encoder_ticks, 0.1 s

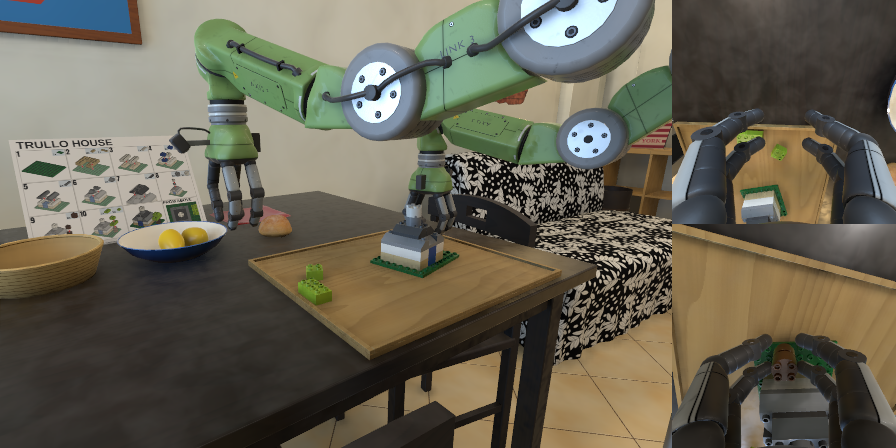R joints -12 -15 52 66 132 131 -50, 461 -120 55, -1 -1 -100, -97 -24 1, 25, tips 18 -20 147, 18 21 146, -18 21 147, -18 -21 147. L joints 19 -15 74 51 124 143 -74, 478 331 151, 0 0 -100, 100 1 0, 45, tips 19 31 147, 18 -30 147, -18 -30 147, -18 30 147. Torso joints 702. Base. Camera -137 541 303, 80 -54 -26, -56 -83 -1
1914,1875,2639,2804,3551,3535,1482,25,18,-20,147,18,21,146,-18,21,147,-18,-21,147,2260,1878,2893,2630,3458,3675,1205,45,19,31,147,18,-30,147,-18,-30,147,-18,30,147,702,0,0,2048

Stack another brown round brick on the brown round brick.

1913,1876,2636,2804,3553,3532,1485,25,18,-20,147,18,20,146,-18,7,142,-18,-7,142,2260,1878,2893,2630,3458,3675,1205,45,19,30,147,18,-31,147,-18,-30,146,-18,30,147,702,0,0,2048
